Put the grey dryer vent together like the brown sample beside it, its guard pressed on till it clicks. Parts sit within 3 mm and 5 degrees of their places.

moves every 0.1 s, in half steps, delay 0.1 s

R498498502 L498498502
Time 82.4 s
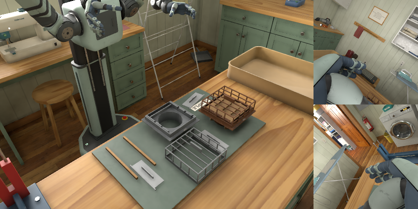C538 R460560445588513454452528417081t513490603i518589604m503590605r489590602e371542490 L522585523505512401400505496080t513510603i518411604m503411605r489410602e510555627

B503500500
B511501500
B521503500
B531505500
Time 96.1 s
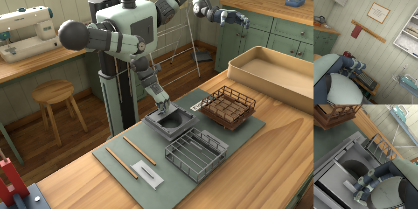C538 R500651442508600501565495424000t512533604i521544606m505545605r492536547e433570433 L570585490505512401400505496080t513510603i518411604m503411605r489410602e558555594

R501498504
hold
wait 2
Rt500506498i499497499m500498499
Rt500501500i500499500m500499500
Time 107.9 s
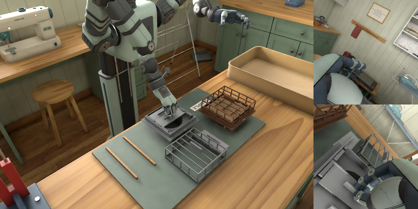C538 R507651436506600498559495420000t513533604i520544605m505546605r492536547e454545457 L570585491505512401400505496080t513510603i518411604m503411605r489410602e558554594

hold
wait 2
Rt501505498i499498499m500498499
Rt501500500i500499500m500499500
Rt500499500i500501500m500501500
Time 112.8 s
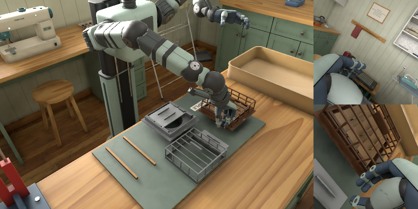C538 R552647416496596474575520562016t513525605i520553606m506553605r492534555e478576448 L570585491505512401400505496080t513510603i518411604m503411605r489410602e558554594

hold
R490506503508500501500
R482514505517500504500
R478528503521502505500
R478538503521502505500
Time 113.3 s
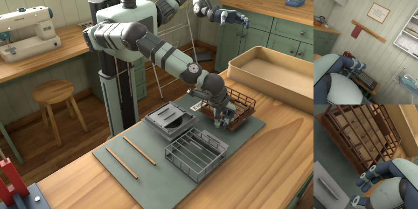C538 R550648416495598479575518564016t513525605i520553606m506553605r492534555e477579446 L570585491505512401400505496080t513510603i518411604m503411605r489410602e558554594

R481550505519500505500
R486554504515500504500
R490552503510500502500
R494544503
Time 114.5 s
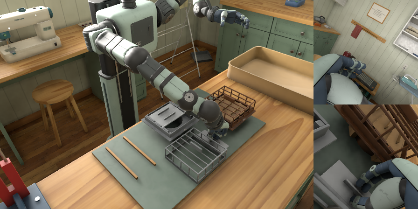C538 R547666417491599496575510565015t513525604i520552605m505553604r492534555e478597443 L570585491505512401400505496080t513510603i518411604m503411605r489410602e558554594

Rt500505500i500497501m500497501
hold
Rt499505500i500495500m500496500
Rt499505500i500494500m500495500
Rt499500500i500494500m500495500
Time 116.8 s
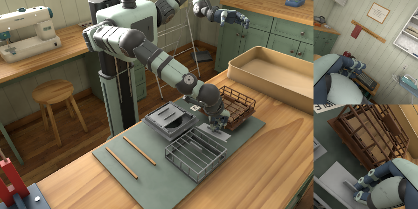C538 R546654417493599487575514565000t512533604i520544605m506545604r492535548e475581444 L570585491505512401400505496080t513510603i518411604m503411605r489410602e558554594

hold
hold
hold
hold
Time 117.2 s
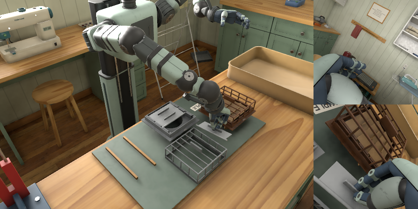C538 R547652417493599486575515564000t512533604i519543605m505544604r492536547e475580444 L570585490505512401400505496080t513510603i518411604m503411605r489410602e558554594

hold
R498496502
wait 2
R496498503
hold
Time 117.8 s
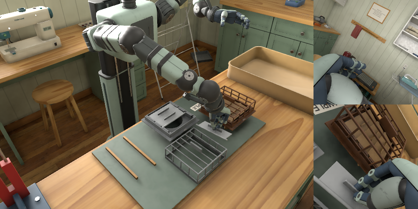C538 R547651417493599486575515564000t512533604i519543605m505544604r492536547e475580444 L570585491505512401400505496080t513510603i518411604m503411605r489410602e558554594

R494490503496492499500
R489476506487480496500
R481462511479466495500
R474454514475456496500
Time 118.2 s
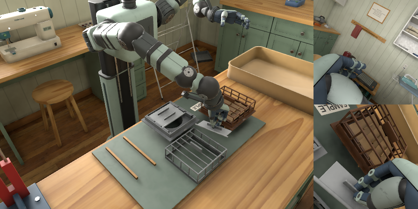C538 R546649417495598481571517569000t512533604i519543605m505544604r492536547e474576445 L570585490505512401400505496080t513510603i518411604m503411605r489410602e558554594

R466456515477450497500
R460466516484444500500
R454478515491442507500
R452488515498444514500
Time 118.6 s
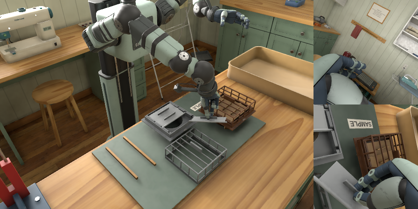C538 R539640420508594466538529588000t512533604i519543605m505544604r492536547e472564450 L570585491505512401400505496080t513510603i518411604m503411605r489410602e558554594

R452498515503446522500
R454506517503450532500
R454510517501452534500
R452512517503452532500
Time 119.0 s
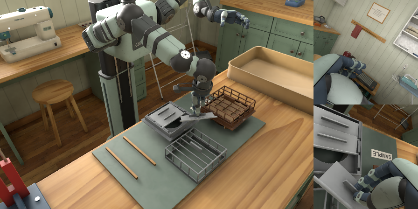C538 R529640423503595469497531595000t512533604i519543605m505544604r492536547e474564452 L570585490505512401400505496080t513510603i518411604m503411605r489410602e558554594

R452514517512452529500
R452514515522452525500e513534490
R455514511530456522500
R461510510531460520500
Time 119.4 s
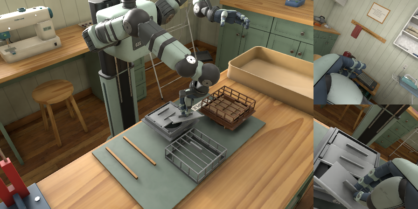C538 R519643427494598479458517589000t512533604i519543605m505544604r492536547e479569453 L570585491505512401400505496080t513510603i518411604m503411605r489410602e558554594

R467508507531468518500
R475504506526474514500
R482502505518484510500
hold
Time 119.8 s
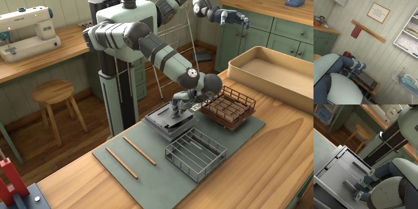C538 R513645428485599497438493579000t512533604i519543605m505545604r492536547e479578448 L570585490505512401400505496080t513510603i518411604m503411605r489410602e558555594

hold
hold
R498510502502500500500
R498522502
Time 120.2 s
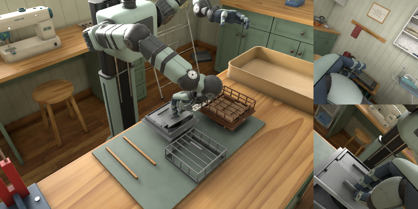C538 R513645429484599498438491578000t512533604i519543605m505545604r492536547e479579448 L570585491505512401400505496080t513510603i518411604m503411605r489410602e558554594

R498522500502500500500
R498514500
R499508504
R501506506502500498500
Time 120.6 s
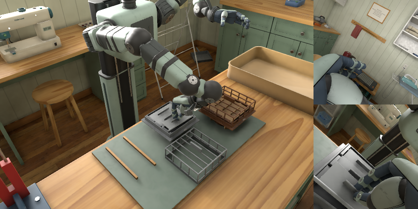C538 R513650429484599500438490578000t512533604i519543605m505544604r492536547e480582447 L570585490505512401400505496080t513510603i518411604m503411605r489410602e558555594

R499506506503500495500
R496506503505500493500
R496504499505500493500
R496504499505500495500
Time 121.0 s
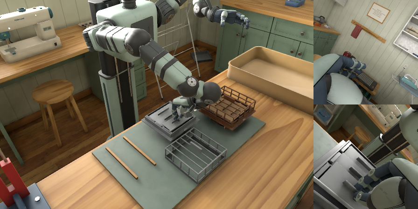C538 R513651429487599503437490577000t512533604i519543605m505544604r492536547e479583447 L570585491505512401400505496080t513510603i518411604m503411605r489410602e558554594

R496502501
hold
hold
hold
Rt501505499i500497499m500498499
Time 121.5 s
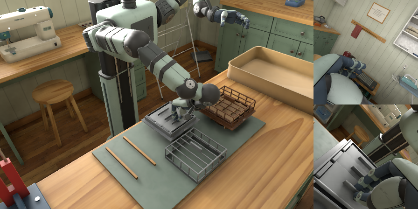C538 R513652429489599504437489577000t512533604i519543605m505544604r492536547e478584446 L570585491505512401400505496080t513510603i518411604m503411605r489410602e558554594

Rt501500500i500499500m500499500
Rt500499500i500501500m500501500
hold
Rt500500499i500502500m500502500
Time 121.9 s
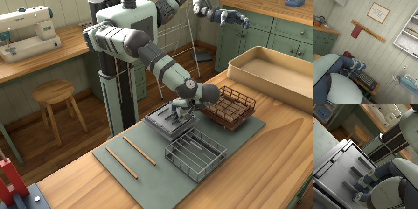C538 R513652429489599504437489577002t512531605i520544605m505545605r492536547e478584446 L570585491505512401400505496080t513510603i518411604m503411605r489410602e558554594

Rt500499500
Rt500495500i500505500m500505500
Rt500492500i500510500m500508500r500499504
Rt501491500i500511500m500510500r500498505
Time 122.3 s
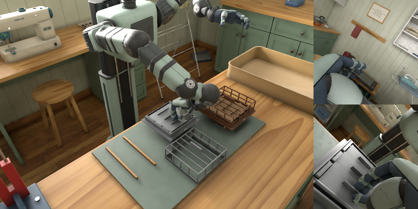C538 R513652429489599504437489577008t512528604i520548605m505549605r492536547e478584446 L570585491505512401400505496080t513510603i518411604m503411605r489410602e558554594

Rt501495500r500498506
Rr500499505
Rt500499500
hold
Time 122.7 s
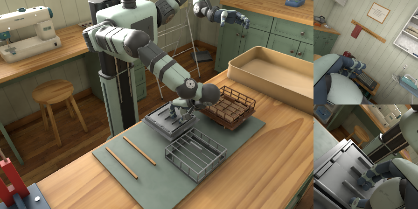C538 R513652429489599504437489577023t513522604i520557605m505557605r492533554e478584446 L570585491505512401400505496080t513510603i518411604m503411605r489410602e558554594

hold
Rr500500501
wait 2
R496482501499504496500
R498466498499510490500
R497466494501520478500
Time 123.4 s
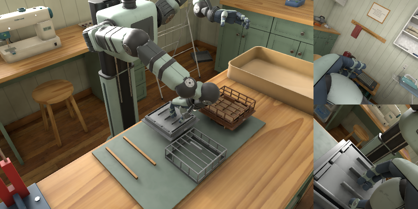C538 R513649429491599504438491578024t513521604i520557605m505558605r492533556e478582445 L570585490505512401400505496080t513510603i518411604m503411605r489410602e558555594

R494478489507530469500
R496486484513536464500
R497490482515540461500
R499492480513544464500
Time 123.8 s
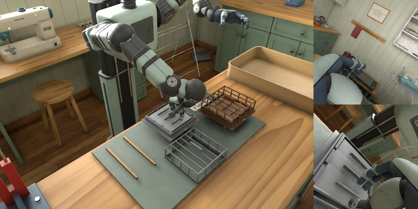C538 R514645427511599509453497588024t513521604i520557605m505558605r492533556e467576440 L570585491505512401400505496080t513510603i518411604m503411605r489410602e558555594

R501492478511544468500
R502494475512546472500
R504498471513550476500
R507500467515550480500
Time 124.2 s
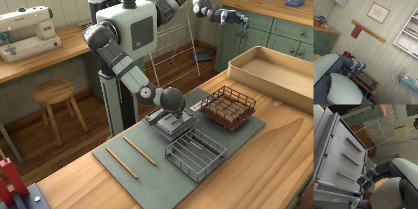C538 R515644422538592509483497599024t513521604i520557605m505558605r492533556e452575434 L570585490505512401400505496080t513510603i518411604m503411605r489410602e558555594

R509500462516550484500
R512502458519552491500
R514502458520552497500
R514502458512552502500
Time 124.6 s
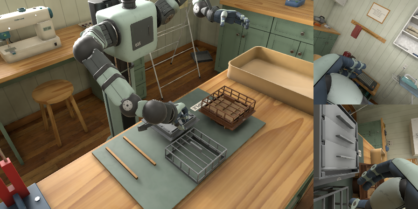C538 R518644413550586504519485597024t513521604i520557605m505558605r492533556e442581430 L570585490505512401400505496080t513510603i518411604m503411605r489410602e558555594

R515500461505554503500
R513500466500552502500
R512498470500548498500
R508498475499540496500e480492501
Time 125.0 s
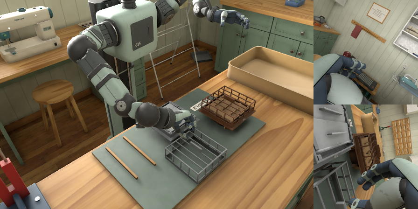C538 R521644403548587488558479579024t513521604i520557605m505558605r492533556e438580429 L570585490505512401400505496080t513510603i518411604m503411605r489410602e558555594

R505498481499530494500
R503498492497516496500
hold
hold
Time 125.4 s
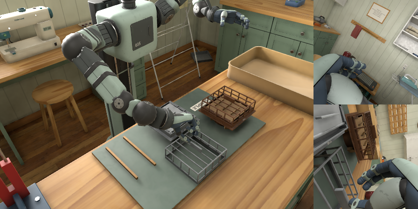C538 R522644399547585479571478567024t513521604i520557605m505558605r492533556e434578430 L570585490505512401400505496080t513510603i518411604m503411605r489410602e558555594

R499498504500500500500
R500500502
R511512492505500505500
R522524485510500511500
